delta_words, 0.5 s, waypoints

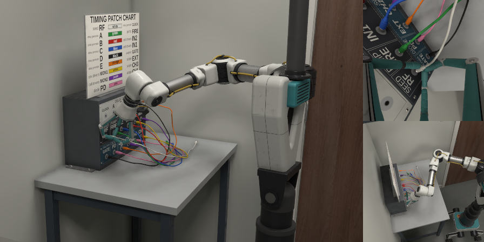R -260 554 1715, -41 86 30, -6 30 -95, 7, tips 0 -13 167, 5 6 164, -6 6 166. Base. Camera 656, 1 26 97, 100 -2 0

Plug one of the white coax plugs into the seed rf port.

R left 7 down 1 tipaway 0 open 11t500524483i480485484m522484482 B500500500
